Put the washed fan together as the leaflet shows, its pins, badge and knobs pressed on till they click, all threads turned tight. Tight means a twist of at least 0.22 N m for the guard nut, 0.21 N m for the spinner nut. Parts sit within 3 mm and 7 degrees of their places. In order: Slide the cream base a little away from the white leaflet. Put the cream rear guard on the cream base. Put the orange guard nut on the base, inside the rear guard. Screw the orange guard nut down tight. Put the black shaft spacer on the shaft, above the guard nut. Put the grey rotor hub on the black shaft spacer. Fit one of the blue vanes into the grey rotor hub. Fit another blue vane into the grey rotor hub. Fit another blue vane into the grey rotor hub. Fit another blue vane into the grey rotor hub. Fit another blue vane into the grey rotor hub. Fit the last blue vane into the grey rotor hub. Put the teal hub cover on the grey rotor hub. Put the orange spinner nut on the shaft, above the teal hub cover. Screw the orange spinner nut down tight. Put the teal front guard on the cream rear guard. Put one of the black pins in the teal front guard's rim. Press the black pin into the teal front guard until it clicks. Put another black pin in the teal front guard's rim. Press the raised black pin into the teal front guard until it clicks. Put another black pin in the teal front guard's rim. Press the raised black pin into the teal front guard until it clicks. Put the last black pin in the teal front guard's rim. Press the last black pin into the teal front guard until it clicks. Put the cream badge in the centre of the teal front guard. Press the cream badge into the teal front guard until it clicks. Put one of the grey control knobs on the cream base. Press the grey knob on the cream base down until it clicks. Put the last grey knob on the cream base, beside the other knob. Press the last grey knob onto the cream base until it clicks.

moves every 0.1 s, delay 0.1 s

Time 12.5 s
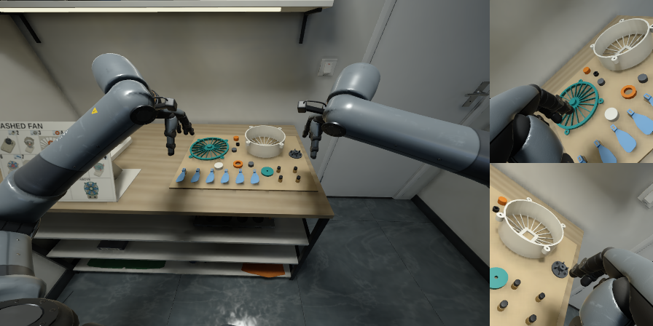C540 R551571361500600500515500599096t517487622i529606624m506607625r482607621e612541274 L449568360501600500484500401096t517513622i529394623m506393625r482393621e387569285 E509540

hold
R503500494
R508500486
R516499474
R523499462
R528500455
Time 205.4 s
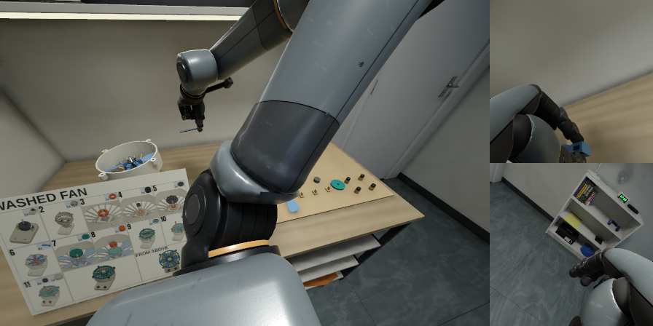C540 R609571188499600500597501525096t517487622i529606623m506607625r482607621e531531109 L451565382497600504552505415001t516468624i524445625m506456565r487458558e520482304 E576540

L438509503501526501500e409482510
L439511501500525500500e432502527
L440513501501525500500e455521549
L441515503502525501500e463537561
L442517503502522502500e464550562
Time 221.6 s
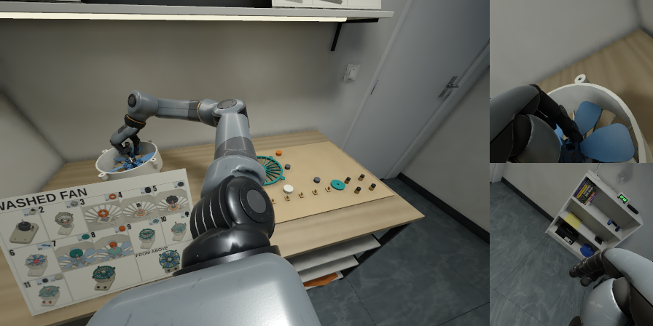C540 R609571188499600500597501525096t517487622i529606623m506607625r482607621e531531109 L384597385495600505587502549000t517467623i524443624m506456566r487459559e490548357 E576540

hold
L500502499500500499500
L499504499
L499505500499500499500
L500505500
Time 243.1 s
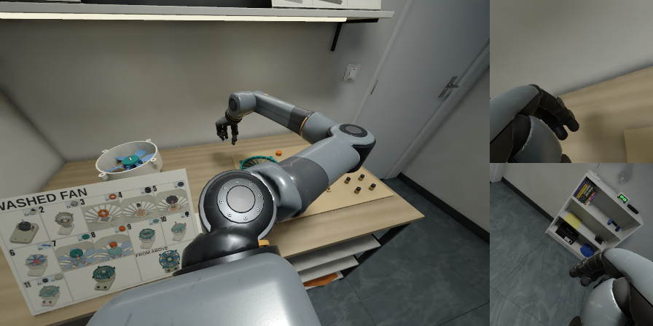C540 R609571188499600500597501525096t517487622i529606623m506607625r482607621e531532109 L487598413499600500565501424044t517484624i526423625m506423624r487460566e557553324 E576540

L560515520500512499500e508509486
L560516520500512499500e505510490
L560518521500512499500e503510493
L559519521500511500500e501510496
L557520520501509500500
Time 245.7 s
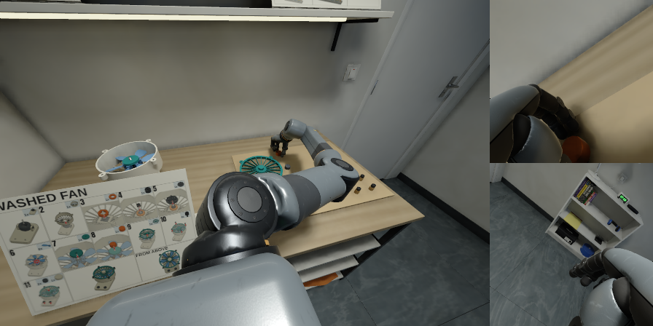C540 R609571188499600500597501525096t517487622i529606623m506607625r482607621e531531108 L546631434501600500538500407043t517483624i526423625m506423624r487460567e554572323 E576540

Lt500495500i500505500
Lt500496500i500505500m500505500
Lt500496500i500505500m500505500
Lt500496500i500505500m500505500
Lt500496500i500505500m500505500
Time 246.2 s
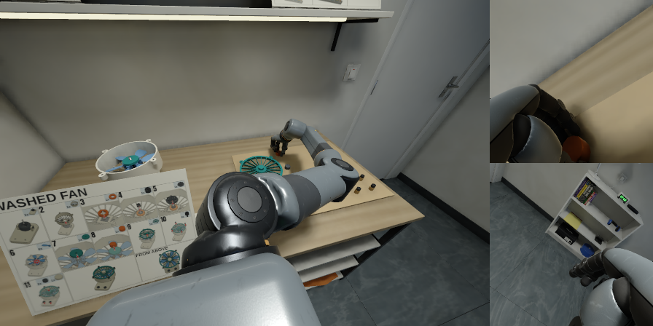C540 R609571188499600500597501525096t517487622i529606623m506607625r482607621e531531108 L546631434501600500538500407028t517476624i525432625m506431624r487460567e554572323 E576540

Lt500496500i499505500m500505500
Lt500499500i500501500m500501500
Lt500494499i500503499m500502499r500500499
Lt501488497i500505498m500504498r500500497
Lt501484496i499507498m500506498
Lr500500497
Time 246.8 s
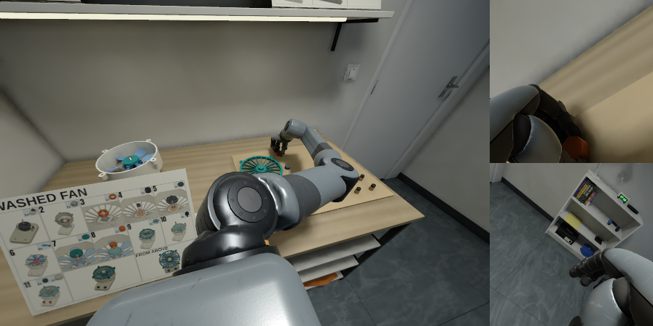C540 R609571188499600500597501525096t517487622i529606623m506607625r482607621e531531108 L546631434501600500538500407024t517474624i525434625m506434624r487460565e554572323 E576540

Li499508498m500507498r500500497
Lr500500497
Lt502486497r500500497
Lr500500497
L500498499
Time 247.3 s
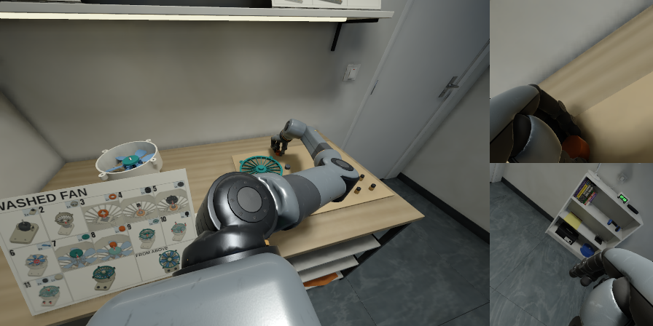C540 R609571188499600500597501525096t517487622i529606623m506607625r482607621e531531108 L546631434501600500538500407023t517474623i525434625m506434625r487460560e554572323 E576540

L499491498r500499498
L497482497
L486472492
L473466486r500499499e512476491
L459467482500499500500e511475491
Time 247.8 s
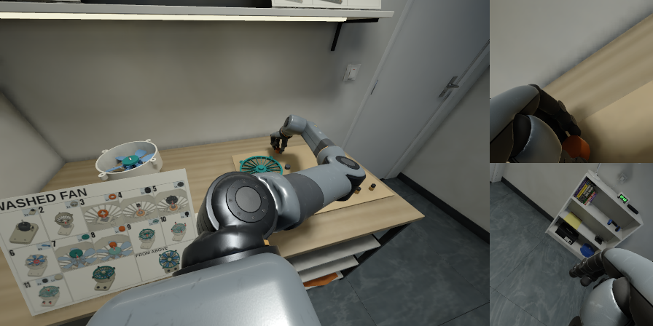C540 R609571188499600500597501525096t517487622i529606623m506607625r482607621e531531108 L542622431501600500538500407023t517474624i525434625m506434625r487459558e557566320 E576540

L449472480499497500500e507477495
L443476480499494500500r500499499e504479498
L441479481500492500500e501482502
L441482481500490500500e498486506
L440482481499489501500e495490510
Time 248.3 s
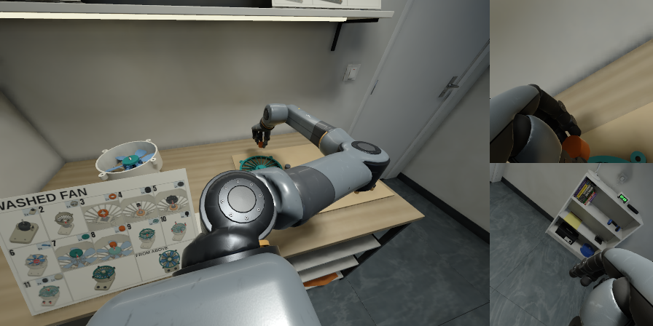C540 R609571188499600500597501525096t517487622i529606623m506607625r482607621e531531108 L513608421501600501546501411023t517474624i525434625m506434625r486457557e559555319 E576540

L441483481499489501500e493488513
L440484481500489500500
L440485482500489500500
L441485482500489500500
L440486481500489500500
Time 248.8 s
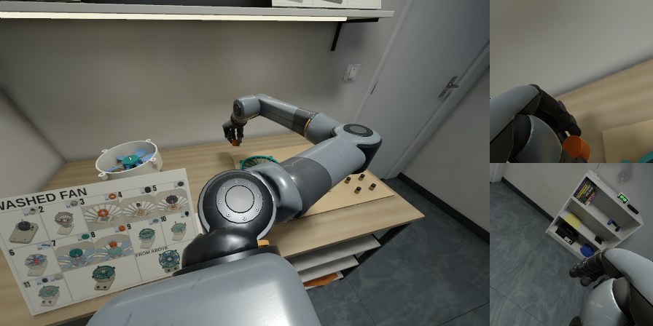C540 R609571188499600500597501525096t517487622i529606623m506607625r482607621e531531109 L481599411501600501563500423023t517474624i525434625m506434625r486457556e554549328 E576540

L440486481500489500500e478490525
L439486482500489501500e476488525
L440487482500489501500e472492526
L440487481500489500500e469495526
L440488481500489500500e466494525
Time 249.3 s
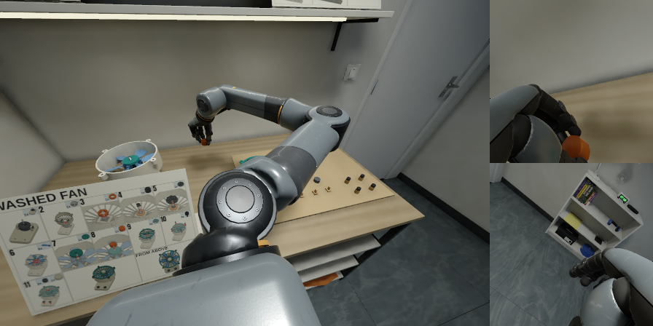C540 R609571188499600500597501525096t517487622i529606623m506607625r482607621e531531109 L449592400501600501578501437023t517474624i525434625m506434625r486457556e540545342 E576540

L440488482500490501500e464493523
L439488481501491501500
L439489481501493500500
L440491481500496500500
L439493480500498501500
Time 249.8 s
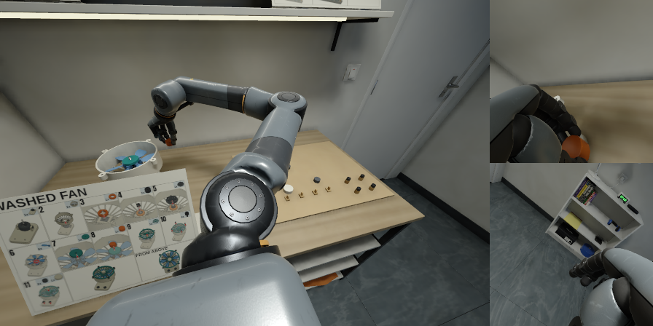C540 R609571188499600500597501525096t517487622i529606623m506607625r482607621e531531108 L416585390501600502587500451023t517474624i525434625m506434625r486457556e516540353 E576540

L439495480
L444500481
L451506482
L468512487
L483516492
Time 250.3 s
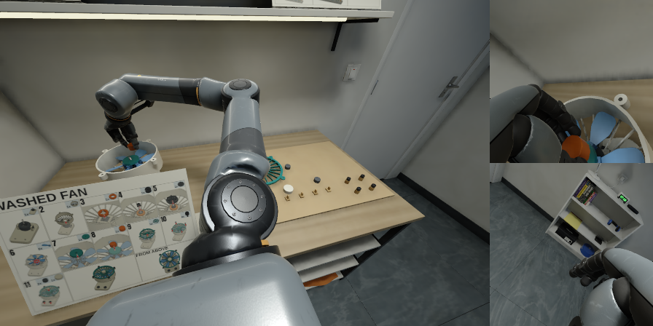C540 R609571188499600500597501525096t517487622i529606623m506607625r482607621e531531109 L387585380500600501588501452023t517474624i525434625m506434625r486457556e491535355 E576540

L495511497
L500504500
hold
hold
L501504500501500502500
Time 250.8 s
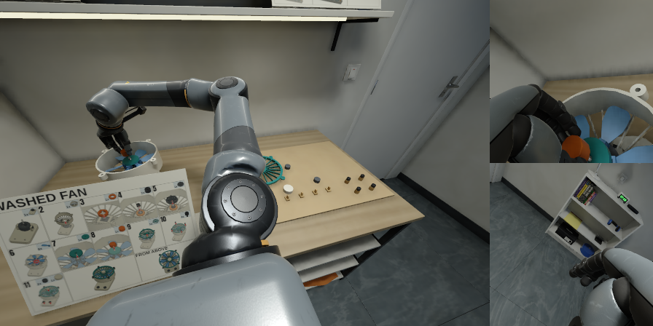C540 R609571188499600500597501525096t517487622i529606623m506607625r482607621e531531108 L384589378500600502587501452023t517474624i525434625m506434625r486457556e490535355 E576540

L502508500501500503500
L502509500
L501509500
L499509499
L499508499
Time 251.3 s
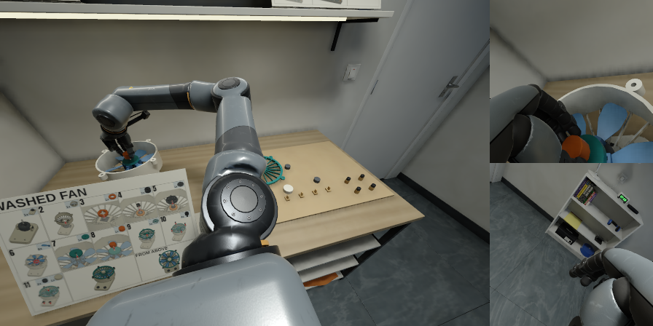C540 R609571188499600500597501525096t517487622i529606623m506607625r482607621e531531108 L384593378497600503587504451023t517474624i525434625m506434625r486457556e491535355 E576540

hold
hold
hold
L499501500499511498500
L498500501498523497500
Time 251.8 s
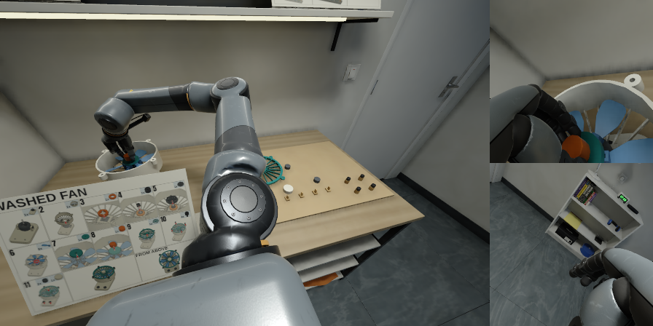C540 R609571188499600500597501525096t517487622i529606623m506607625r482607621e531531108 L384594378498600502584503446023t517474624i525434625m506434625r486457556e489534354 E576540

L499500501498538497500
L499500501500551499500
L499500501501557500500
L499500500501558500500
L499500500501558499500
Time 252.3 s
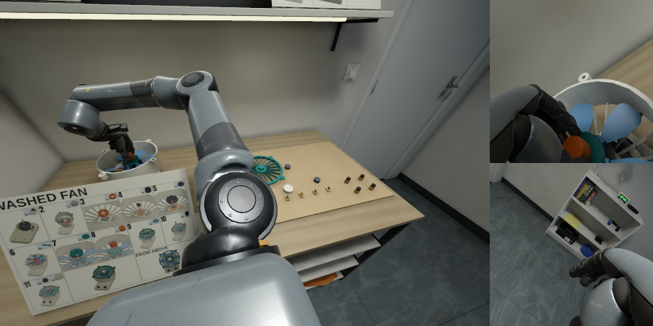C540 R609571188499600500597501525096t517487622i529606623m506607625r482607621e531531109 L384595379500600499511499401023t518475624i525434624m506435624r486457556e467531348 E576540

L499500500501556499500t500489497i500505499m500504498
L499500500501545500500t500496499i500502499m500501499
L499500500501530500500t500501500i500499500m500499500
L499499500501505500500t499502500i500499500m500499500
L500498501500483500500t499502500i500499500m500498500
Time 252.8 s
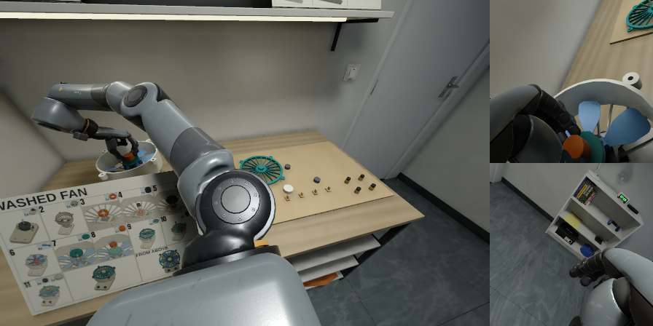C540 R609571188499600500597501525096t517487622i529606623m506607625r482607621e531531109 L384595378500600500450500413027t518476624i525432625m506434624r486457556e449534337 E576540

L501498501499463500500t500502500i500498500m500497500
L501499501499450500500t500504500i500497500m500496500
L501499500500444500500
L500499500499443500500
L500500500499443500500t500499500i500499500m500498500r500501504e552506519
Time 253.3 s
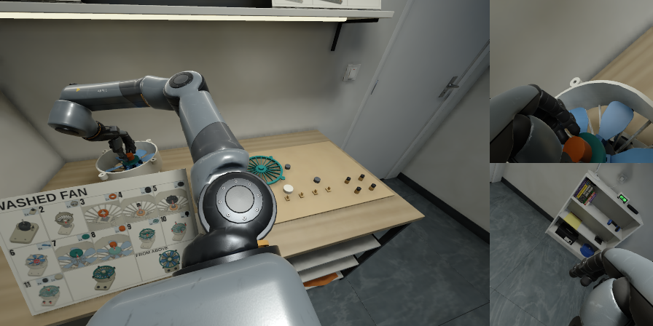C540 R609571188499600500597501525096t517487622i529606623m506607625r482607621e531531108 L384594379501600500535500406034t518480624i526429625m506430624r486457556e472531350 E576540

L500501500499444501500t499495500i500503500m500502501r500503510
L500501500499455501500t499493500i500505500m500504501
L500500501499471501500t499494500i500505500r500501506
L499499501499495501500t500499500i499505500m500506500
L499500501500517500500t500498499i500501500m500502499
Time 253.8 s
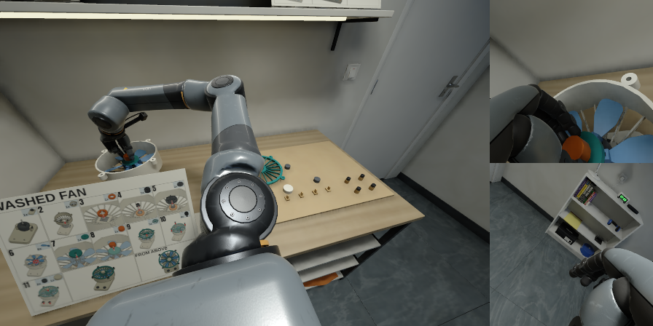C540 R609571188499600500597501525096t517487622i529606623m506607625r482607621e531531108 L384594378500600501584500446026t516476624i525434625m506433625r487460566e487534354 E576540

L500500500500538500500t501492498i500503499m500504498r500500499
L500500500500551500500t501485496i500504498m500504497r500500497
L499499500501557500500t501483496i500506498m500506498
L499498500502558499500r500500497
L499498500502559499500r500500497
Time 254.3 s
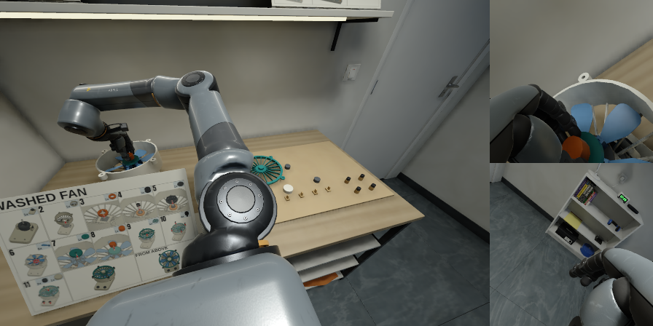C540 R609571188499600500597501525096t517487622i529606623m506607625r482607621e531531109 L384594378501600499512499401023t518475624i525435624m506435624r487460563e467531348 E576540

L499498500501556500500t500489497i500504499m500504498r500500498
L498498500501545500500t499496499i500501499m500501499r500500501
L499498500501530500500t499501500i500499500m500499500r500500502
L499498501501506500500t499502500i500499500m500499500
L499499501500484500500t499502500i500499500m500498500
